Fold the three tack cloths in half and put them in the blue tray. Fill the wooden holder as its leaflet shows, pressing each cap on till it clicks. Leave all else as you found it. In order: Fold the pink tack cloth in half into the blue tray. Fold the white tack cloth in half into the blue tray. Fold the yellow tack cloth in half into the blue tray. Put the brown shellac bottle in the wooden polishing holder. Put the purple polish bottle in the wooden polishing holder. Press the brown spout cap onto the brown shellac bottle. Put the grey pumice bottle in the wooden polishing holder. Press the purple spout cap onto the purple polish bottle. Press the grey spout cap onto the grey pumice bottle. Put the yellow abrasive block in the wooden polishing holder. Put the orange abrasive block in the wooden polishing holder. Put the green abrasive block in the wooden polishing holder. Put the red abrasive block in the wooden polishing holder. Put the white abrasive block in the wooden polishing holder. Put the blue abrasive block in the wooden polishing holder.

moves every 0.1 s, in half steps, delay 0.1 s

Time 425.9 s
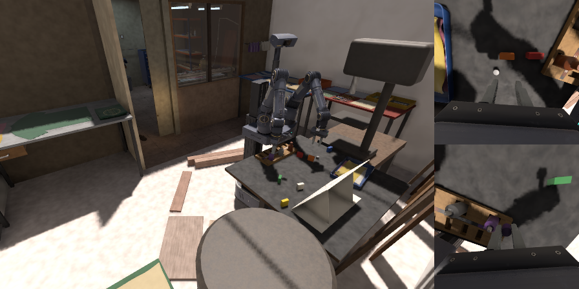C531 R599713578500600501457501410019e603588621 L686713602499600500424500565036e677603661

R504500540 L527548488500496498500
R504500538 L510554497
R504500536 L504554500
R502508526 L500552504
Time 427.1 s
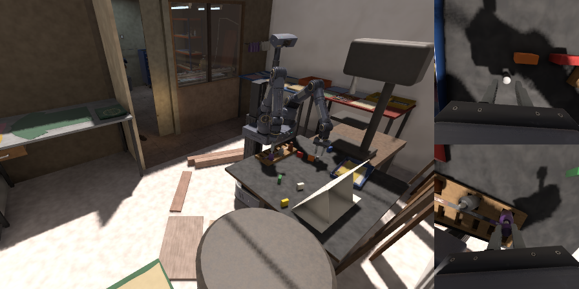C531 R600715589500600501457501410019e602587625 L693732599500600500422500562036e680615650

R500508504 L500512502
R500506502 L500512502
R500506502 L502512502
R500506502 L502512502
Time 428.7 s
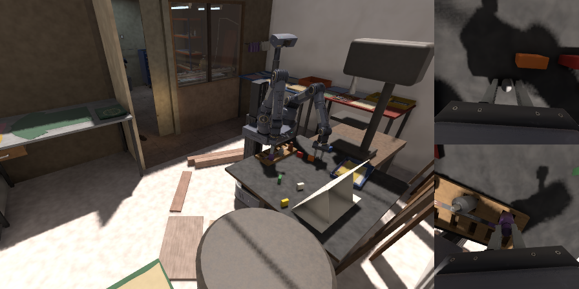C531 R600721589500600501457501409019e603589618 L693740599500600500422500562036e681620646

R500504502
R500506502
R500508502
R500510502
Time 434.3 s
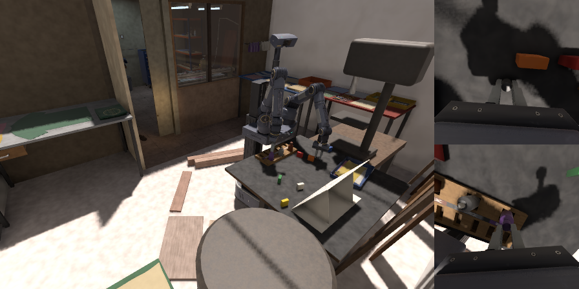C531 R600716589500600500457500409024e602587625 L693740599500600500421500561020e681620646

hold
R500504502
R500510502
R500514502
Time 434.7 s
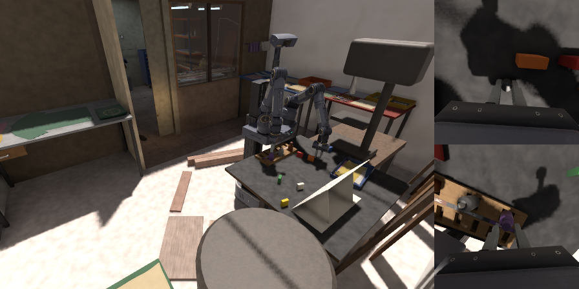C531 R600717589500600500458500409032e603588623 L693740599500600500421500562020e681620646

R500514504
R500514504
R500514502
R500508502
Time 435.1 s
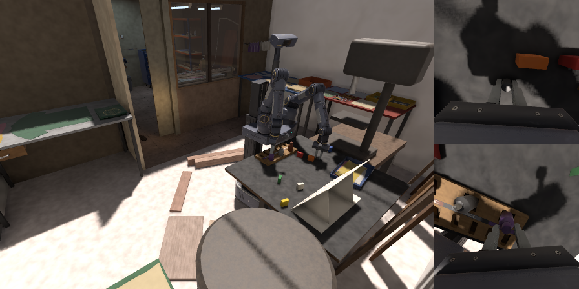C531 R600720590500600500458500409032e603589620 L693740599500600500421500562020e681620646

hold
hold
R500498504500500500468
hold
hold
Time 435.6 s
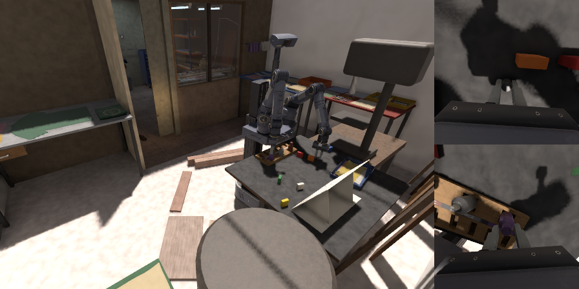C531 R600721590500600500458500409032e603589618 L693740599500600500421500562020e681620646

hold
hold
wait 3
R500496502
R500494502
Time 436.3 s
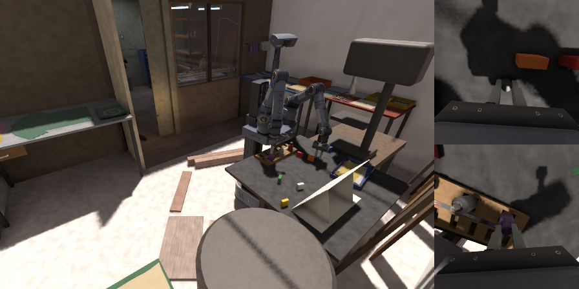C531 R600721590500600500458500409020e603589619 L693740599500600500421500562020e681620646

R502492502
R502492502
hold
hold
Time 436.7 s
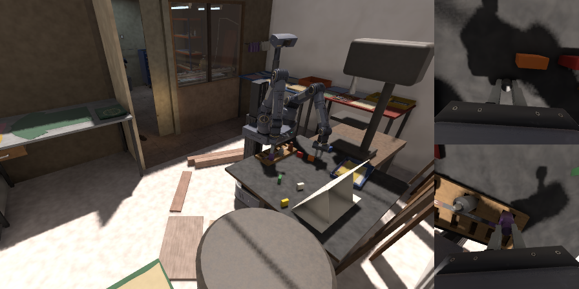C531 R600720590500600500458500409020e603589620 L693740599500600500421500562020e681620646

hold
R500500502
R500504502
R500506502
R500504502500500500517
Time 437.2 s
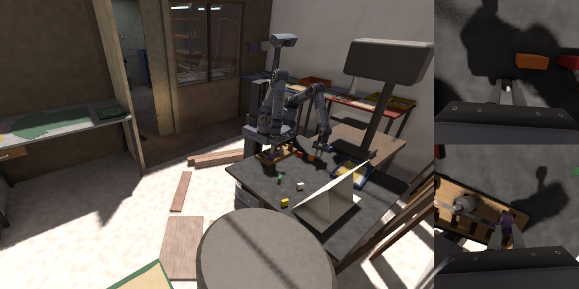C531 R600720589500600500457500409020e603589619 L693740599500600500421500562020e681620646

hold
hold
hold
hold
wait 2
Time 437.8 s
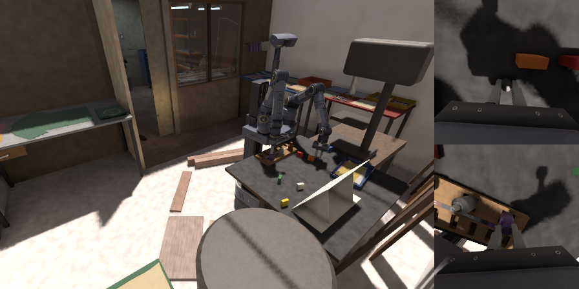C531 R600721589500600500457500409020e603589618 L693740599500600500421500562020e681620646

hold
hold
hold
R500476502 L500488502
R500452502 L500476502
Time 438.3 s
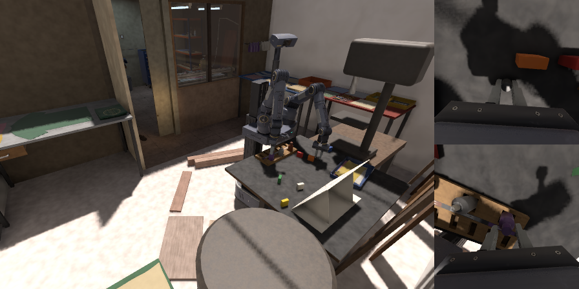C531 R600721589500600500457500409037e603589618 L693740599500600500421500562020e681620646

R502440502 L500466504
R504446494500502500503 L502464502
R520466471498508500500 L502462502
R533486450498514500506 L500460500
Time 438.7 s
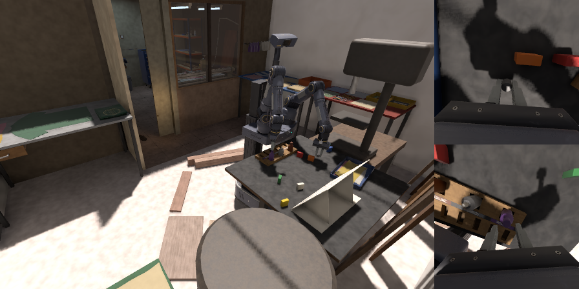C531 R601710588500600500457500410037e601586631 L693733599500600500421500562020e681615650

R540498438498518498500e548516463 L500460502
R542500434498518498503 L500458502
R546498429496520498500 L500454504
R549498425496520496504 L500454504500502500500
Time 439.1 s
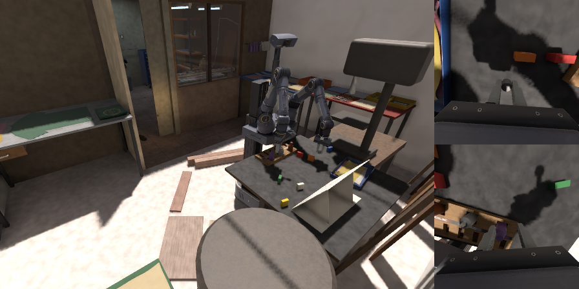C531 R609709575501600499446499416046e612590623 L693725599500600500421500561020e680610654

R549498425496520496500 L498456506500504500500
R547498427496520496503 L496458506500504500500
R549498427496522498500e552534465 L496458508500504500500
R549498425496522498504e554538465 L496462508500504500500
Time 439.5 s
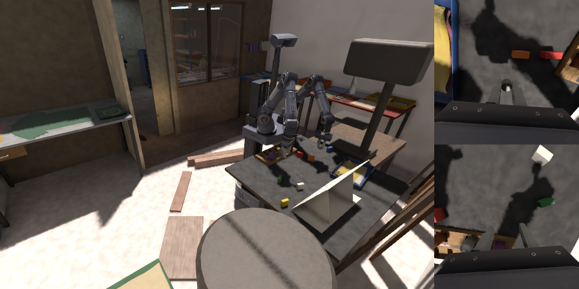C531 R620709558503600496433499425053e622596615 L692716600500600500423501563020e680605659

R546498429496520498500e546538467 L491478511500508500500
R542498430496518496500e538538468 L487492515500512500500
R542498434496518496500 L485498519500514500500
R540498438496518498505 L487500517500514500500
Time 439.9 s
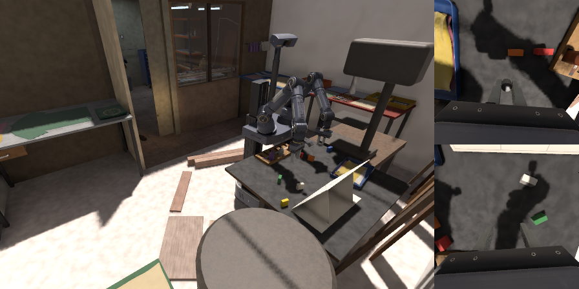C531 R629709543504600494423499436057e631604608 L690712602500600499427501568020e679603662

R535500446496516498500 L489500515500512500500e496494504
R529502454496512498500 L489498513500510500500e494494504
R518500473
L496498506
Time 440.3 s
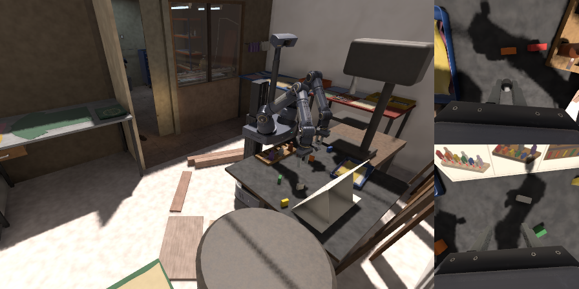C531 R636710533504600492417499444062e634609604 L688712605500600500432501574020e678601663

hold
hold
hold
R500498502500502500500
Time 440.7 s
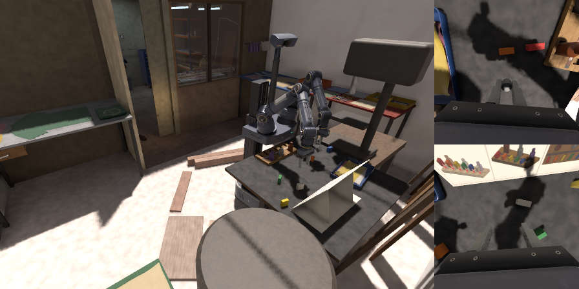C531 R637710532504600491417499444062e635610604 L688712605500600500433501574020e678601663

B498497499
B493487494
B486474488
B479461483
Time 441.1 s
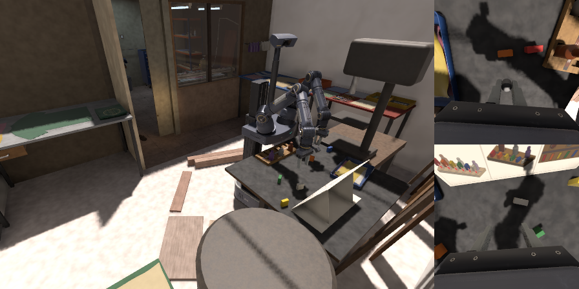C531 R629710530503600491416498446062e628610602 L682712603500600499434500575020e672601661

B474453479
B470449477
R498500502 B471450477
L504500502 B474454479
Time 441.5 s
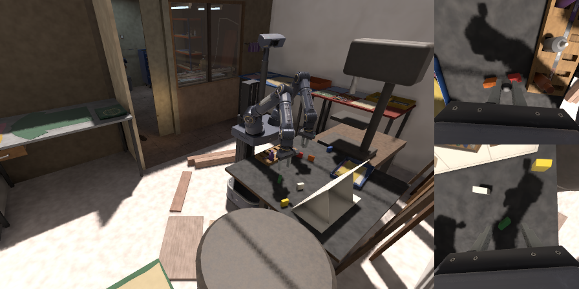C531 R599710525504600491413499451062e606610598 L655712595501600500438501579020e653601655

B479462482
B486474488
B493488494
hold
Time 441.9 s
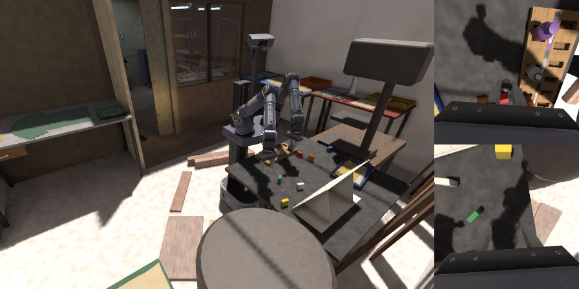C531 R575710523504600491411499455062e584610595 L635712589501600500442501581020e634601649

hold
hold
hold
hold
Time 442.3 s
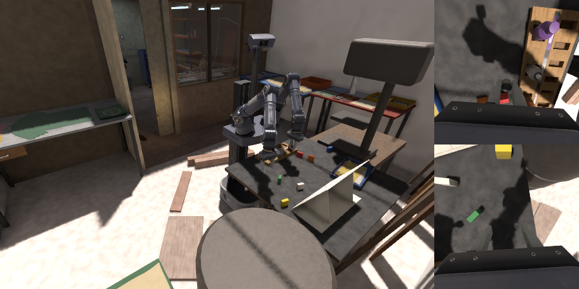C531 R576710523503600491411499455062e583610595 L636712590500600500442500581020e633601649

hold
hold
R509498483498502500500 L495498510
R519498459496502498500 L489500515
